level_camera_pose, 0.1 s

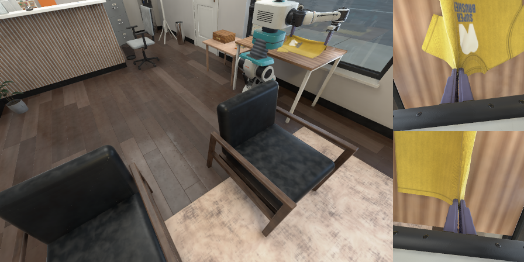R 1261 663 1777, 1 100 0, 84 -1 54, 4. L 1050 664 2101, 0 100 0, -84 0 -55, 4. Base. Camera 752, -5 72 69, 100 7 0
R815666694501600500584499554004 L762666775500600500416500445004 B500500500

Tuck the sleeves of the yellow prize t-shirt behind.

R815662694501600500584499554002 L762662775500600500416500445002
